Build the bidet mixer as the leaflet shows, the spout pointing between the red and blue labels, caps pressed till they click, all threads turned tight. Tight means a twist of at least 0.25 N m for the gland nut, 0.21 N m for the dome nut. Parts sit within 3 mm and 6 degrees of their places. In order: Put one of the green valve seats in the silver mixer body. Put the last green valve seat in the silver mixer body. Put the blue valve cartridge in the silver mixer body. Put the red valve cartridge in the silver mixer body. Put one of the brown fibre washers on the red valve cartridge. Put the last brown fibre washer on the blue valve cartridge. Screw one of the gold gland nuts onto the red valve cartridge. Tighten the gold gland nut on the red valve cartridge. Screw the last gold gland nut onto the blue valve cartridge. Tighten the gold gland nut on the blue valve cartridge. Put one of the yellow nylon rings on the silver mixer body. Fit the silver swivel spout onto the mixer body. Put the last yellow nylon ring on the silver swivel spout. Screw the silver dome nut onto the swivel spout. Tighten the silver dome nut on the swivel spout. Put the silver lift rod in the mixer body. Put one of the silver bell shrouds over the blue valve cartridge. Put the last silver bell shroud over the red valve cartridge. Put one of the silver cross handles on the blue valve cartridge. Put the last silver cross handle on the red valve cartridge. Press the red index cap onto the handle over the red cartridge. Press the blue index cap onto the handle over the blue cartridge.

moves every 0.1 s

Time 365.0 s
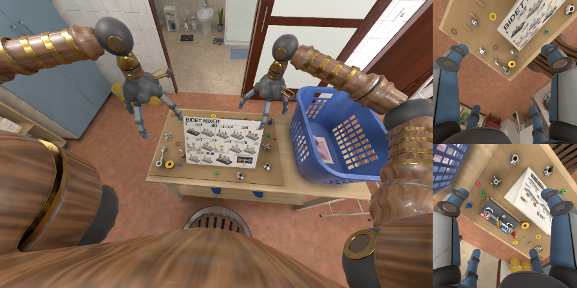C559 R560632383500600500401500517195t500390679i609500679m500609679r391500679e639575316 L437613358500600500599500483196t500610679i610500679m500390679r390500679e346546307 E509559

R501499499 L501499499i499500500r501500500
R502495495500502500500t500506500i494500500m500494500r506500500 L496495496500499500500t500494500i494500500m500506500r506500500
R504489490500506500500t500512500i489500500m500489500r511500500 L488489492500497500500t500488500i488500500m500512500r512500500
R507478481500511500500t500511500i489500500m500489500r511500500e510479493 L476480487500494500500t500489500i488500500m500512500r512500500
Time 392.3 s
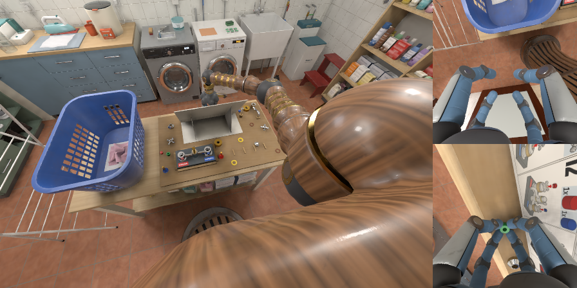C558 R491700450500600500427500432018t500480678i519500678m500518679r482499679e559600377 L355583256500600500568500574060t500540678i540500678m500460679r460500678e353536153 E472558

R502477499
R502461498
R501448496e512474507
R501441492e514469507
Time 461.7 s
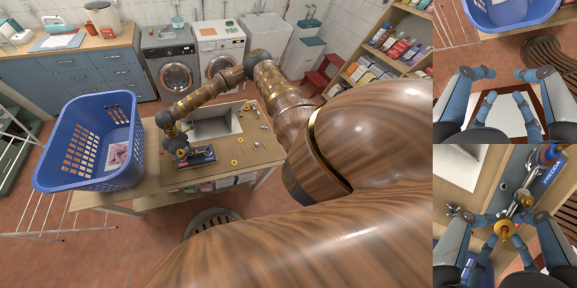C558 R450682350500600500502500400054t500463679i537500679m500537679r463500679e542574383 L355583256500600500568500574060t500540678i540500678m500460679r460500678e353536154 E472558

R502499500500454500500
R502499500500454500500e494485501
R501499500499454500500
R501499499499454500500e493487500
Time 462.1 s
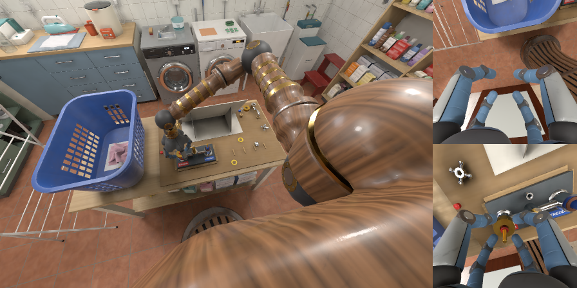C558 R450681350501600500568500426054t500463679i536500678m500537679r463500679e539568383 L355583256500600500568500574060t500540678i540500678m500460679r460500678e353536154 E472558

R501500500500454501500
R502502500500454501500
R502503499500455500500e492493499
R501502500500461500500
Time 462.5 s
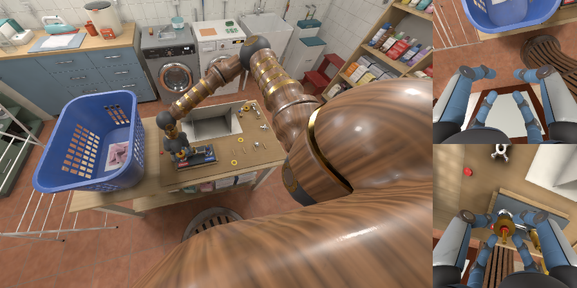C558 R451683350500600500599500488054t500463679i536500678m500537679r463500679e536564383 L355584256500600500568500574060t500540678i540500678m500460679r460500678e353536154 E472558

R501502500500470500500
R502502499500485500500
R502500501500496501500
R502500501m503503501
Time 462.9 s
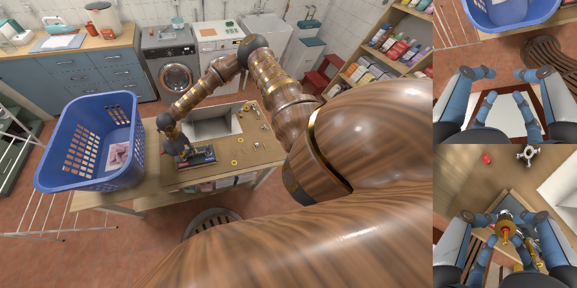C558 R450684350500600500599500517052t500463679i536500678m498535678r463500679e535563383 L355584256500600500568500574060t500540678i540500678m500460679r460500678e353537154 E472558

hold
R502500501500501500500t500505500i497500501m502498501r505500500
R502500501500503500500t500506500i496500501m502496501r506500500
R503500501500504501500t500506500i495500500m501495500r506500500
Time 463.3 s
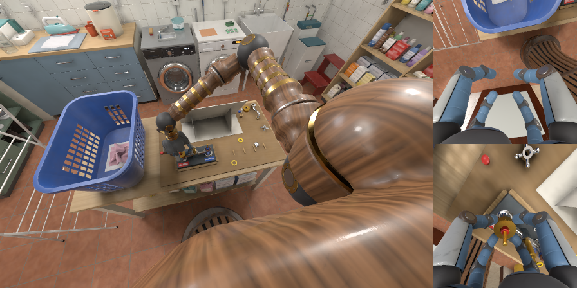C558 R450685350501600500599499515048t500466679i535500679m500534679r466500679e535564383 L355584256500600500568500574060t500540678i540500678m500460679r460500678e353537154 E472558

R502500500500505501500t500500499i494500499m500499499r503500499
R502500500500510500500t500504498i496500498m500496498r504500498
R502500500500520500500t500509496i490500496m500490496r511500495
R502500500500526500500t500514494i485500493m500483493r517500492
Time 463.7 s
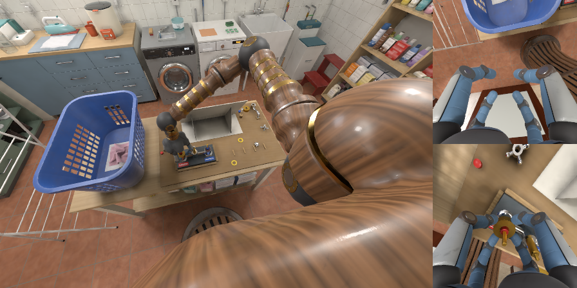C558 R451685350500600500600500502047t500466679i533500679m500532679r466500679e537566383 L355584256500600500568500574060t500540678i540500678m500460679r460500678e353537154 E472558

R502499500500523500500t500515494i482501492m500482492r520499491e502506500
R502499500500518500500
R501499500500516500500
R502499500500516500500
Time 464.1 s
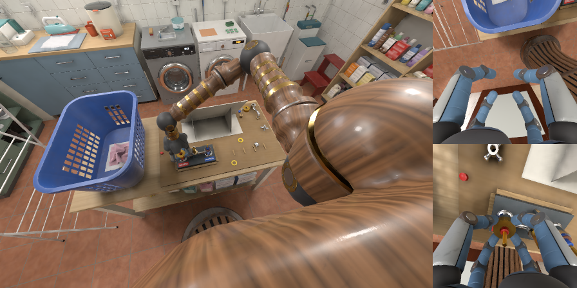C558 R451685350500600500594500467044t500467679i532500679m500531679r468500679e538568383 L355584256500600500568500574060t500540678i540500678m500460679r460500678e353537154 E472558

R502499500501516500500e500503500
R502499500501516500500
R502499500500524500500
R502499500500537500500e505509500
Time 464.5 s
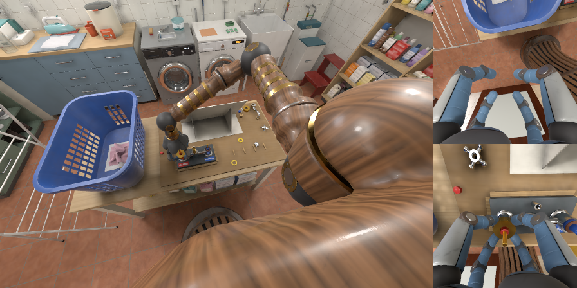C558 R451685350500600500580500440044t500467679i532500679m500531679r467500679e539570383 L355584256500600500568500574060t500540678i540500678m500460679r460500678e353536154 E472558

R502499500500545500500
R502499500500547500500
R502499500500547500500e506514499
R502499500501547500500
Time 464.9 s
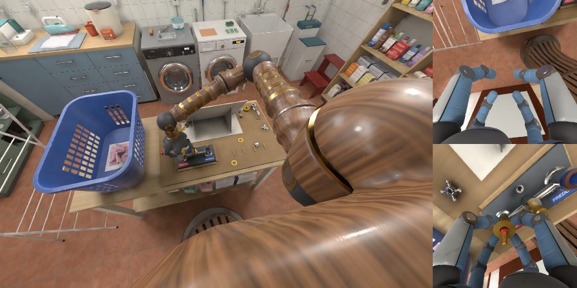C558 R450685350500600500522500402044t500468679i531500679m500531679r467501679e542576383 L355584256500600500568500574060t500540678i540500678m500460679r460500678e353537154 E472558

R502500500501547500500i484500492m499482492r520497491
R502499500500547500500e505518497
R502499500500547500500
R502499501500548500500e505519496
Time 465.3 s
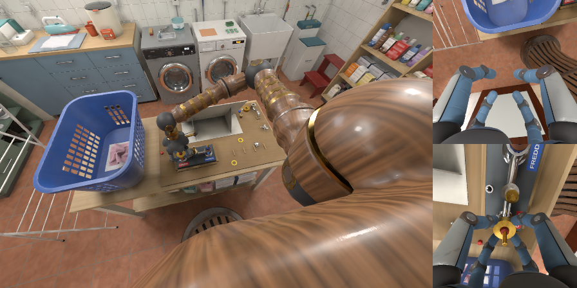C558 R450685350500600500451500413044t500468679i531501678m499532679r467500679e545584382 L355584256500600500568500574060t500540678i540500678m500460679r460500678e353537154 E472558

R502499500500549500500
R502499500500549500500e504519495
R502499500500549500500
R503499500500549499500
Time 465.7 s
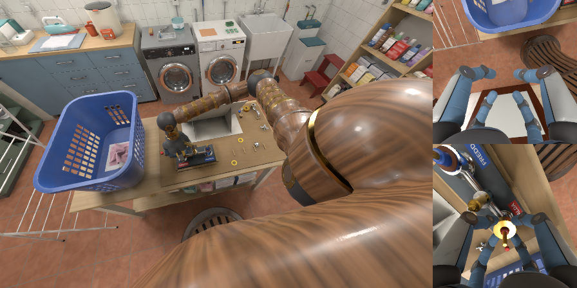C558 R450685350500600499408500462044t500468679i532501679m499532679r468501679e549593380 L355584256500600500568500574060t500540678i540500678m500460679r460500678e353537154 E472558

R503499500500549499500e503519494
R502500500501549500500
R502499500501549500500
R503499500500549500500e504524490
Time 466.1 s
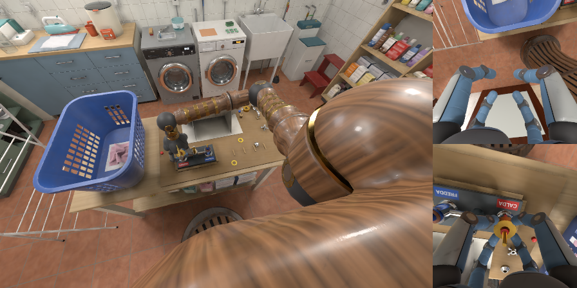C558 R450685350500600500411500545044t500468679i532501679m500532679r468501679e551604376 L355584256500600500568500574060t500540678i540500678m500460679r460500678e353537154 E472558

R503499500500549500500
R502499500500549499500e502525489
R502499499500549499500i482500492m497481491r518496492
R502499499500550500500e501525486
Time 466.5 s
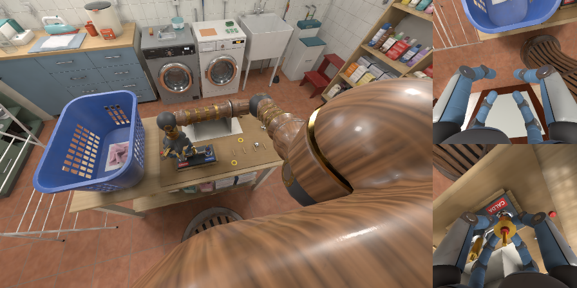C558 R450685350500600500467500594044t500468679i532500679m501532679r468501679e553615371 L355584256500600500568500574060t500540678i540500678m500460679r460500678e353536154 E472558

R502500499500550500500
R502500499500551500500e500528482
R502499499501552500500
R502499499501549500500e497527481
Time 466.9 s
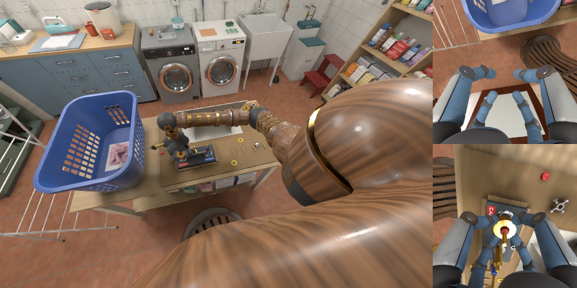C558 R450685350500600499535501594044t500467679i532500679m500531679r468500679e553628363 L355584256500600500568500574060t500540678i540500678m500460679r460500678e353537154 E472558

R502500499500541500500
R502500499500530500500
R502499499500516500500e497507494
hold
